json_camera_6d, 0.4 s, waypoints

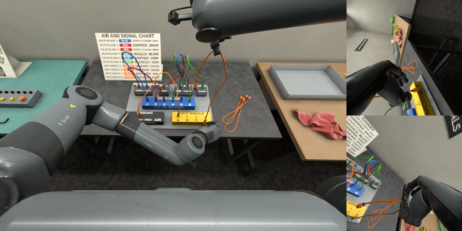R 143 -207 438, 33 58 74, 27 -81 52, 0, tips 18 36 108, 24 52 110, 6 45 63, -14 43 56. L 151 70 641, -6 -18 98, -99 17 -3, 25, tips 17 -26 124, 25 -67 125, 6 -68 124, -14 -67 121. Base. Head 0 57. Camera 714, 0 -54 -84
{"right": {"position": [0.143, -0.207, 0.438], "rotation": [-0.903, -0.032, 0.428, 0.273, -0.812, 0.515], "gripper": 0.000, "thumb": [0.018, 0.036, 0.108], "index": [0.024, 0.052, 0.110], "middle": [0.006, 0.045, 0.063], "ring": [-0.014, 0.043, 0.056]}, "left": {"position": [0.151, 0.070, 0.641], "rotation": [0.157, 0.970, 0.183, -0.986, 0.165, -0.030], "gripper": 0.025, "thumb": [0.017, -0.026, 0.124], "index": [0.025, -0.067, 0.125], "middle": [0.006, -0.068, 0.124], "ring": [-0.014, -0.067, 0.121]}, "base": [0.000, 0.000, 0.000], "head": [-0.001, 0.999]}

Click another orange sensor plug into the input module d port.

{"right": {"position": [0.143, -0.212, 0.441], "rotation": [-0.904, -0.033, 0.427, 0.272, -0.814, 0.513], "gripper": 0.000, "thumb": [0.018, 0.043, 0.105], "index": [0.023, 0.045, 0.106], "middle": [0.006, 0.045, 0.064], "ring": [-0.013, 0.043, 0.056]}, "left": {"position": [0.152, 0.039, 0.655], "rotation": [0.157, 0.970, 0.183, -0.986, 0.166, -0.030], "gripper": 0.025, "thumb": [0.017, -0.026, 0.124], "index": [0.025, -0.068, 0.125], "middle": [0.006, -0.068, 0.124], "ring": [-0.015, -0.067, 0.121]}, "base": [0.000, 0.000, 0.000], "head": [0.000, 0.999]}
